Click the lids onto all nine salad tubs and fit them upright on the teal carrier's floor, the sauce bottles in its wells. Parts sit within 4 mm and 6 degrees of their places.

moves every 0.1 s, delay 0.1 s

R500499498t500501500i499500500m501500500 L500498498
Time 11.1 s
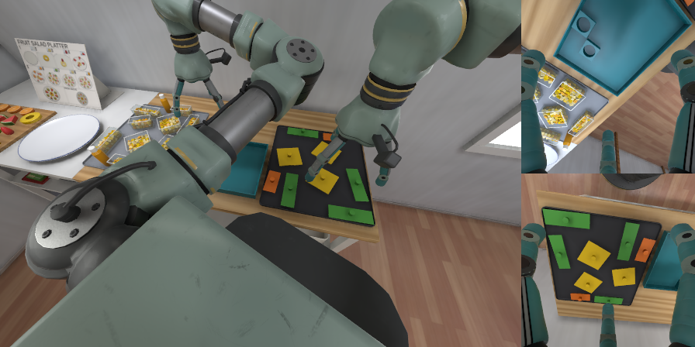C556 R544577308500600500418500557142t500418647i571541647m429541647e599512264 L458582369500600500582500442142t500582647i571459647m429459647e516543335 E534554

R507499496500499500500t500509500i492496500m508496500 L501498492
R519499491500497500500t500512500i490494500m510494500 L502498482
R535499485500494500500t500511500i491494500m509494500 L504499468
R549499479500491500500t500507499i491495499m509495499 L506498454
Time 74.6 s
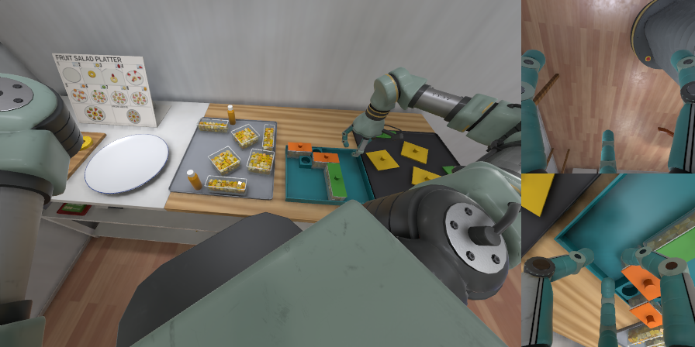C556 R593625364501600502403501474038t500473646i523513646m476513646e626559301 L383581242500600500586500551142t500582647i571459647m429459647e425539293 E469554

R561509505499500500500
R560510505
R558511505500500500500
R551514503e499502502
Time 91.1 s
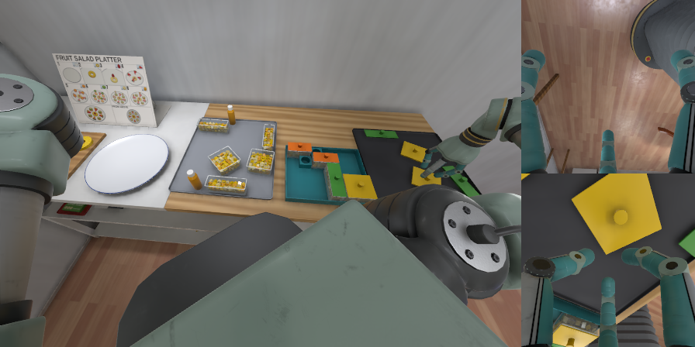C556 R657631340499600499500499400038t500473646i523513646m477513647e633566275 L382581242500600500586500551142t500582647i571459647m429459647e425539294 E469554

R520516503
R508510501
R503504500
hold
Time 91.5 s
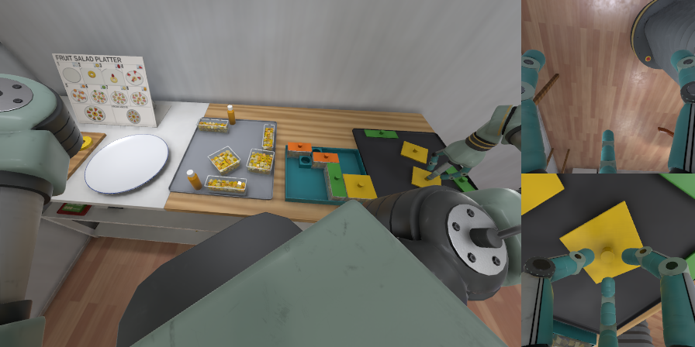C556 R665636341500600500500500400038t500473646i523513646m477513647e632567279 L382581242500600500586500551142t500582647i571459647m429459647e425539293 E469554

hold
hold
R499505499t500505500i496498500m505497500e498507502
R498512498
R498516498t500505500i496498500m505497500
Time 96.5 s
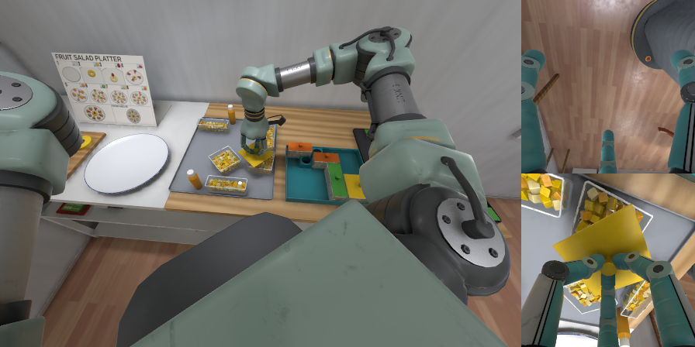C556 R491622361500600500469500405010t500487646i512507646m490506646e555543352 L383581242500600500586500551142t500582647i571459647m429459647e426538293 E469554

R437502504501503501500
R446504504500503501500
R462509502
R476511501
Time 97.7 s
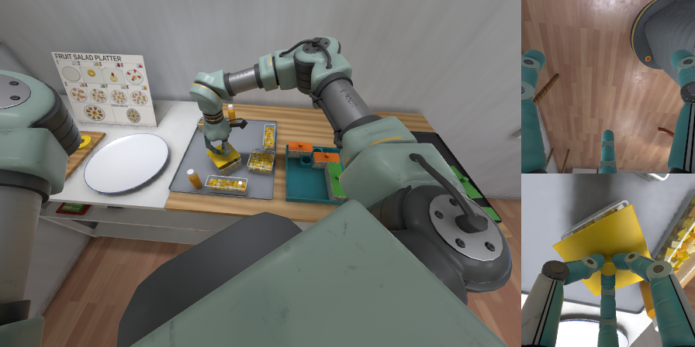C556 R465626363499600501465501406010t500487646i512507646m489506646e533548352 L383580242500600500586500551142t500582647i571459647m429459647e426538293 E469554

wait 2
R501501499500499500500
R501504500
R502508500501499500500
R502510499501499500500
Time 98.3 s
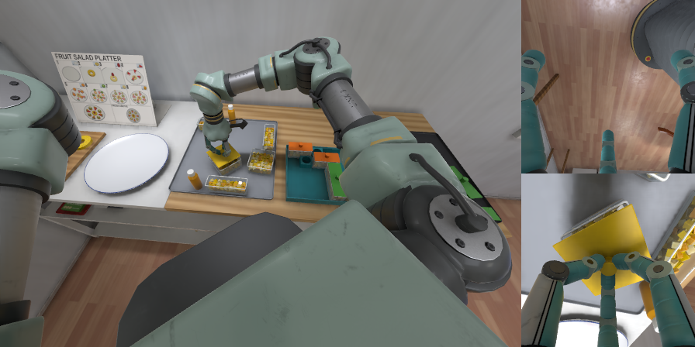C556 R465627363499600501466501406010t500487646i512507646m489506646e533548352 L383580242500600500586500551142t500582647i571459647m429459647e426538293 E469554

R501512498
R501513499
R500514499
R501513499
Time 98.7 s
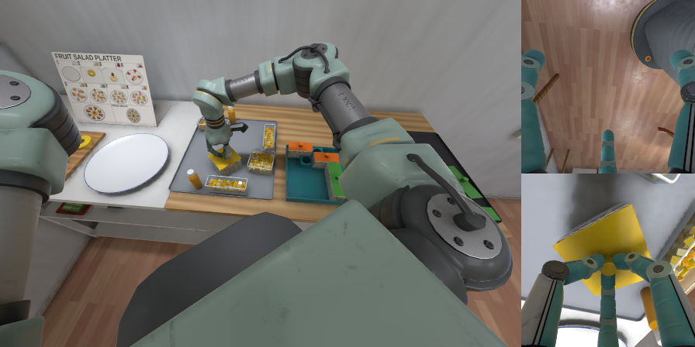C556 R466631363499600502466501406010t500487646i512507646m489506646e533551352 L383580242500600500586500551142t500582647i571459647m429459647e426538293 E469554

R501513499
R501512499i476486483m524486482
R501506499
R501500499
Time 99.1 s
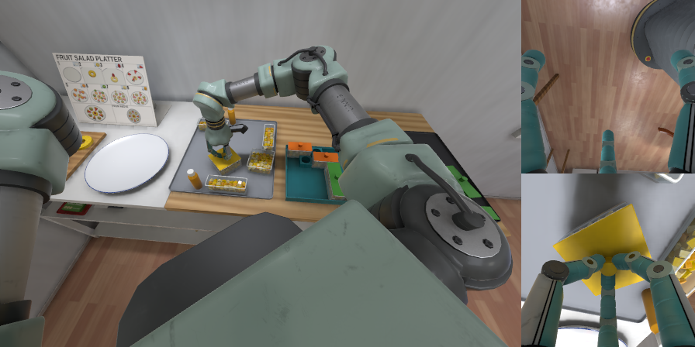C555 R465632365498600502466502406010t500488646i512507645m490506646e532552353 L383581242500600500586500551142t500582647i571459647m429459647e426538294 E469554

R501495499
R501490498
R501486498
R501484497
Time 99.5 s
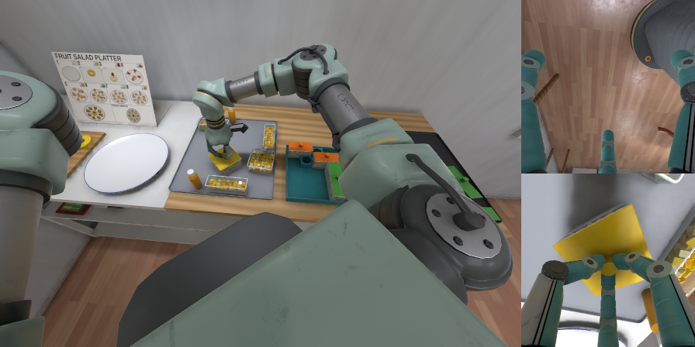C556 R466631363499600502466501406010t500488646i512507645m490506646e533550352 L383581242500600500586500551142t500582647i571459647m429459647e427538293 E469554

R501488498
hold
R500496499
hold
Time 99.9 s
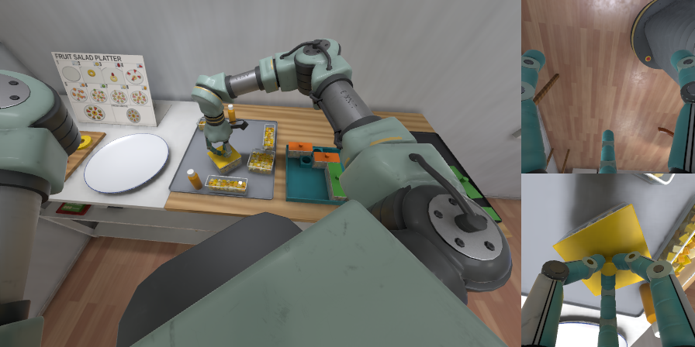C556 R466628363499600502466501406010t500488646i512507645m490506646e534548352 L383580242500600500586500551142t500582647i571459647m429459647e426538293 E469554

hold
hold
R501485498
R503473498500499500500
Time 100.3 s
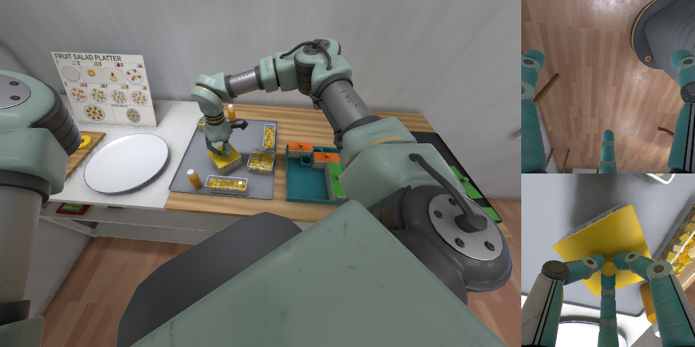C556 R466628363499600502466501406010t500488646i512507645m490506646e534548352 L383580242500600500586500551142t500582647i571459647m429459647e426538293 E469554

R510463498500498500500
R520463497500496500500
R536471497500494500500
R550482496500491500500
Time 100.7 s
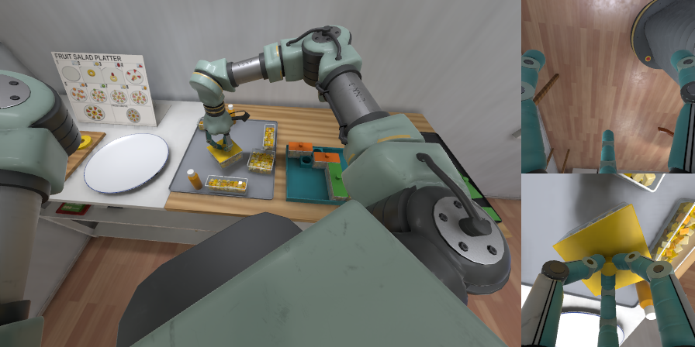C556 R469618363499600502468501405010t500488646i512507645m490506646e538542352 L383581242500600500586500551142t500582647i571459647m429459647e427538293 E469554

R560490496500489500500
R564493495500488500500
R565494494500488499500
R564494494500488499500
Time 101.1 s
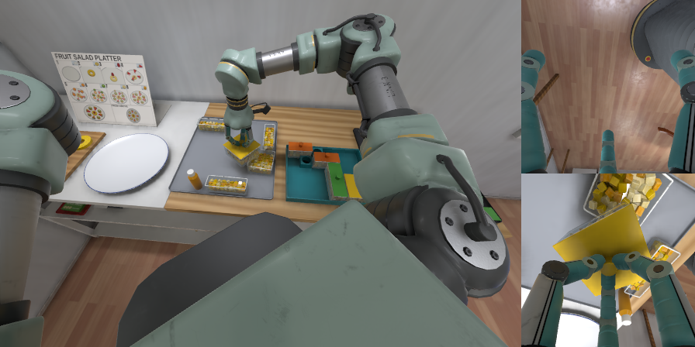C556 R487613362498600502480502402010t500488646i512507645m490506646e557538351 L383580242500600500586500551142t500582647i571459647m429459647e426538293 E469554

R564494494500488499500e557497484
R564493494499488500500e557498480
R564493494499488500500
R564494494500488499500
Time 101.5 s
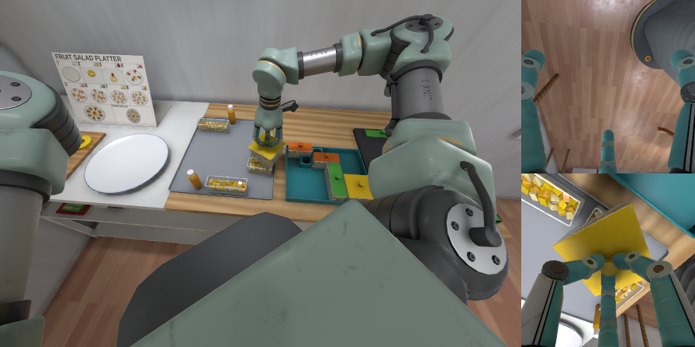C556 R510612360498600502495502400010t500488646i512507645m490506646e579538345 L383581242500600500586500551142t500582647i571459647m429459647e426538293 E469554

R564494494500488499500
R564493494500488499500
R564494494500488499500
R564495494500488499500
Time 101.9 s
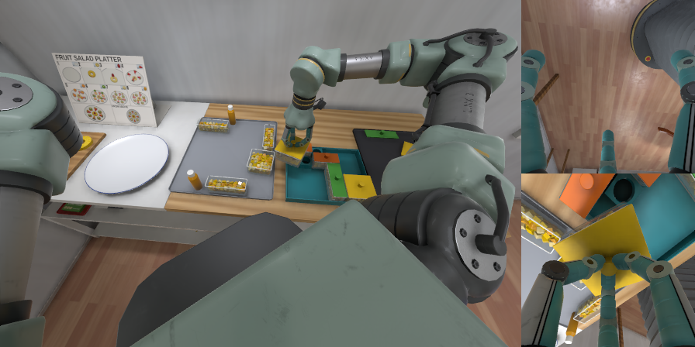C556 R533611358498600501509501400010t500488646i512507645m490506646e599541333 L383581242500600500586500551142t500582647i571459647m429459647e426538293 E469554

R564497494500488499500
R564497494500488499500
R564498494500488499500
R565498494500488499500
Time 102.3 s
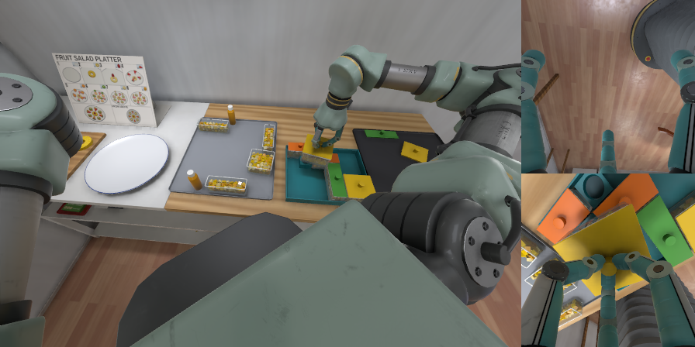C556 R555610356498600501524501403010t500488646i512507645m490506646e616550318 L383581242500600500586500551142t500582647i571459647m429459647e425539293 E469554

R565498494500488499500
R563499495500488499500
R556504495500489499500
R547510496500491499500
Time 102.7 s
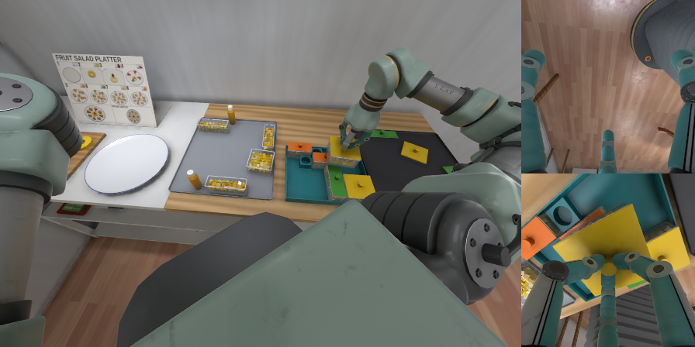C556 R580611354498600501540501408010t500488646i512507645m490506646e627563299 L383581242500600500586500551142t500582647i571459647m429459647e425539293 E469554

R532514497
R518514498500497499500
R508509499
hold
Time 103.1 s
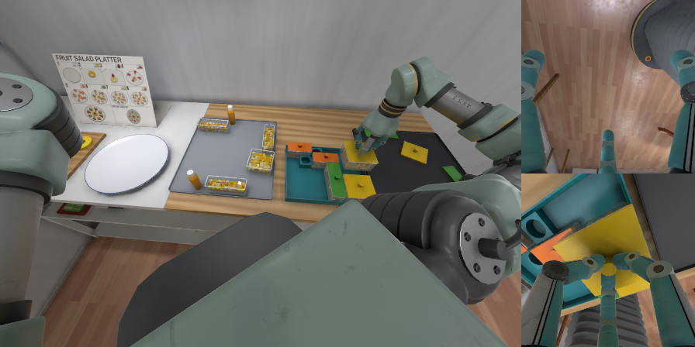C556 R590615353498600500545501411010t500488646i512507645m490506646e628565294 L382581242500600500586500551142t500582647i571459647m429459647e425539293 E469554

hold
hold
R499503498
R499509498501499500500
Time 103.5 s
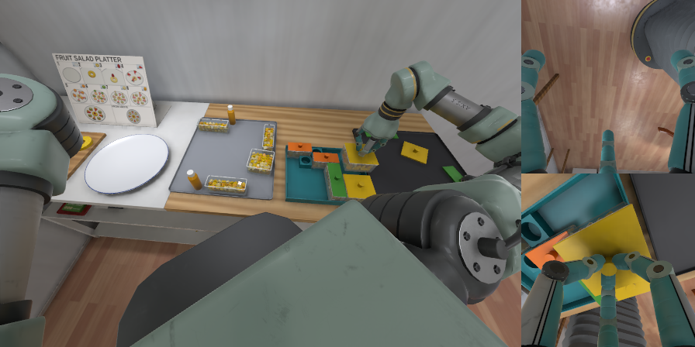C556 R591617354498600500546501411010t500488646i512507645m490506646e629565293 L382581242500600500586500551142t500582647i571459647m429459647e425539293 E469554

R499515498
R499517499e498506502
R499518499e498506502
R499518499e498506502
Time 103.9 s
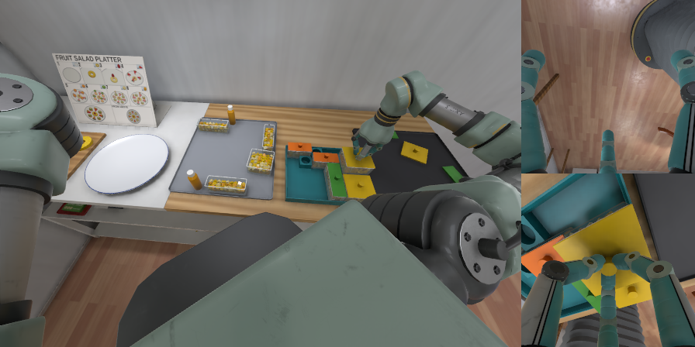C556 R591624354499600500547501412010t500488646i512507645m490506646e628567293 L382581242500600500586500551142t500582647i571459647m429459647e425539293 E469554

R499518498
R500517498
R500514498e500496502
R500510498
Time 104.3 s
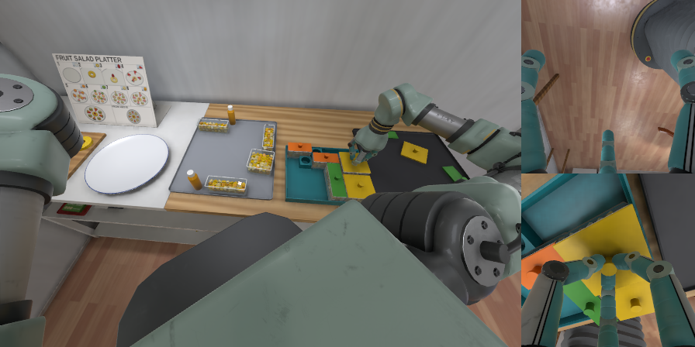C556 R591630353498600501547501412010t500488646i512507645m490506646e628569293 L382581242500600500586500551142t500582647i571459647m429459647e425539293 E469554

R499505498
hold
hold
hold
Rt500510495i487493492m513492492
